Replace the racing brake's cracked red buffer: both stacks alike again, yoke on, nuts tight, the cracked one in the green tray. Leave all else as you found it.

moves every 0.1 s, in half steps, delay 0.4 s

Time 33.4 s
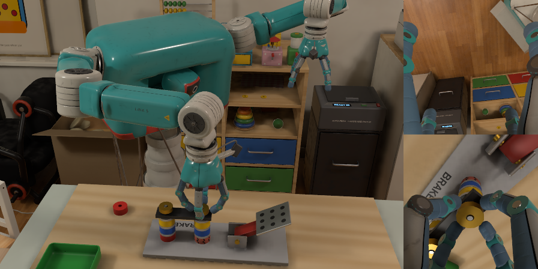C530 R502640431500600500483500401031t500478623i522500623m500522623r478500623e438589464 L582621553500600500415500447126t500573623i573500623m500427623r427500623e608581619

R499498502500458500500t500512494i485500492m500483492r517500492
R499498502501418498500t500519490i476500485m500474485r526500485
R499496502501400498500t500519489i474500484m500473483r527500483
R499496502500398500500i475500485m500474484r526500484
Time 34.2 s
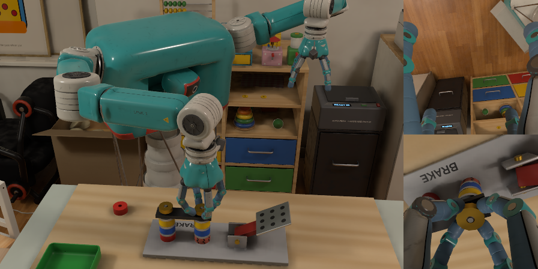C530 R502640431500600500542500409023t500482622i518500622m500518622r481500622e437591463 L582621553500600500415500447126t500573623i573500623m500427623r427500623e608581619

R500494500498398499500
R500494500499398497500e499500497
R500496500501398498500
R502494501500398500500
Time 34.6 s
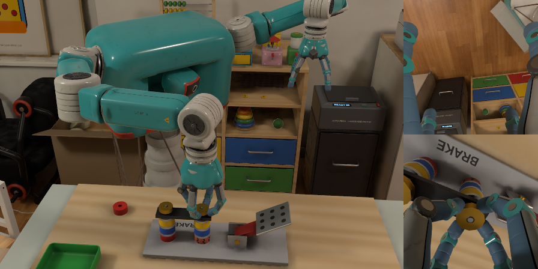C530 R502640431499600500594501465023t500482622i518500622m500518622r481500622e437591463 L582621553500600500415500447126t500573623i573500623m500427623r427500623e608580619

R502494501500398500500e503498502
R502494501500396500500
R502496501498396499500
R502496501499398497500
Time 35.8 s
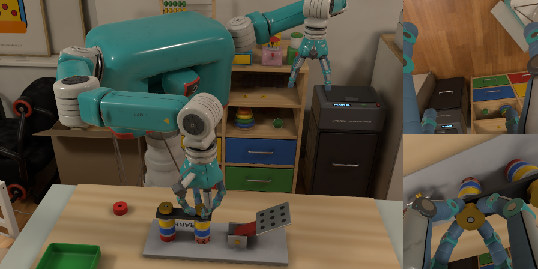C530 R502640431500600500460500592023t500482622i518500622m500519622r482500622e437593463 L582621553500600500415500447126t500573623i573500623m500427623r427500623e608580619

R499496502500496500500t500496500i503500500m500503500r497500500
Rt500494500i506500500m500505500r495500500
Ri506500500r495500500
Ri504500500
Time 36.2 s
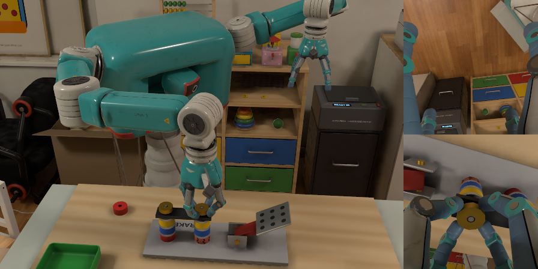C530 R502640431500600500418500557028t500480623i521500623m500521623r479500623e437594463 L582621553500600500415500447126t500573623i573500623m500427623r427500623e608580619

Rm500502500
Rt500499500
R497498501
hold
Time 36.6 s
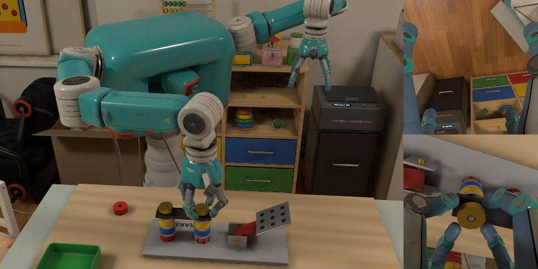C530 R502640431500600500417500556038t500474623i526500623m500526623r475500623e437594463 L582621553500600500415500447126t500573623i573500623m500427623r427500623e608580619

hold
hold
R499498502500546500500
R499498502500592500500
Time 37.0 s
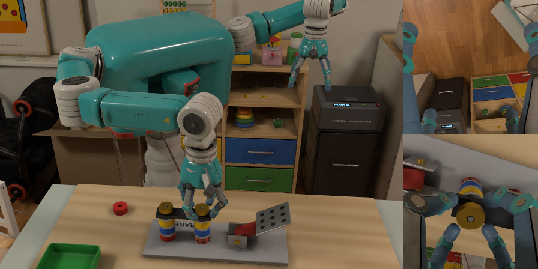C530 R502640431500600500418500557041t500473623i527500623m500527623r473500623e437594463 L582621553500600500415500447126t500573623i573500623m500427623r427500623e608580619

R499496502498608499500e498494499
R499496502498610499500
R499496502500610500500
R499498502500608500500e502494501
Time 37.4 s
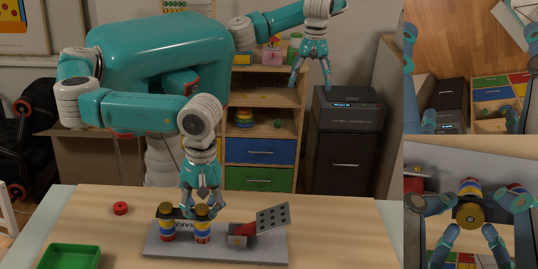C530 R502640431500600500433500575041t500473623i527500623m500527623r473500623e437594463 L582621553500600500415500447126t500573623i573500623m500427623r427500623e608580619

R499498502500608500500
R499496502500610500500
R500500500500610500500
R500496500500610500500e503496499
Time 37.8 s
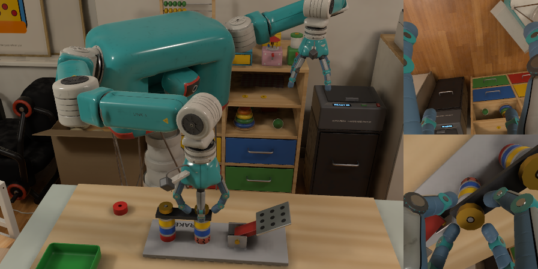C530 R502640431500600500510500599041t500473623i527500623m500527623r473500623e437593463 L582621553500600500415500447126t500573623i573500623m500427623r427500623e608580619

R498496503500610500500
R499494502500610500500
R499494502500608500500e502490501
R499498502500608500500
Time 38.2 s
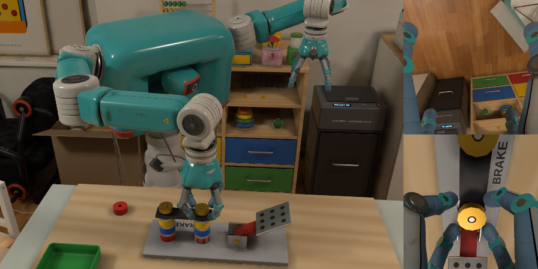C530 R502640430500600500580500560041t500473623i527500623m500527623r473500623e437593463 L582621553500600500415500447126t500573623i573500623m500427623r427500623e608579619

R499498502500610500500
R499500502500610500500
R499496502500608500500
R499496502500608500500e500492500
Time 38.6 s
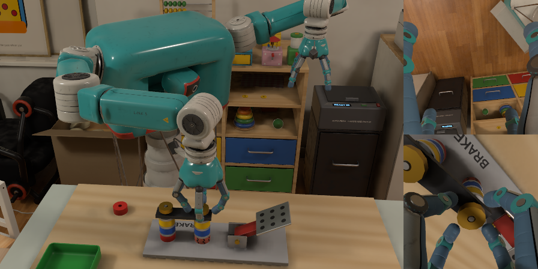C530 R502640431500600500598500481041t500473623i527500623m500527623r473500623e437591463 L582621553500600500415500447126t500573623i573500623m500427623r427500623e608580619

R499496502500610500500
R500496500499610502500
R499498502500608500500
R499498502498608499500e497492501 Le500500500
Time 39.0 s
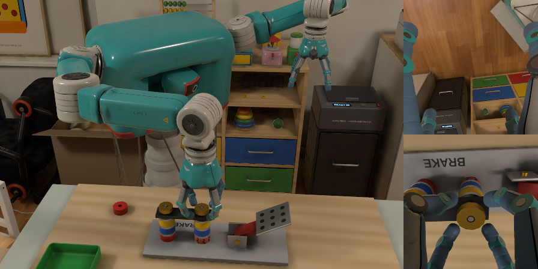C530 R502640431500600500552500415041t500473623i527500623m500527623r473500623e437591463 L582621553500600500415500447126t500573623i573500623m500427623r427500623e608580619

R497496501500610500500
R499496502500610500500t500504500i496500500m500496500r503500500
R499498502500610500500i495500500m500495500r504500500
R499498502500608500500t500504500i495500500e501490503
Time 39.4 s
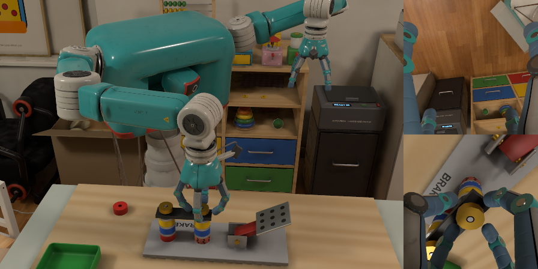C530 R502640431500600500472500404041t500473623i527500623m500527623r473500623e437590463 L582621553500600500415500447126t500573623i573500623m500427623r427500623e608580619

R499496502500608500500t500504500i495500500m500495500r504500500
R499494502499602502500t500504500i495500500m500495500r504500500
R499494502499564502500t500504500i495500500m500495500r504500500
R499498502t500504500i495500500m500495500r504500500
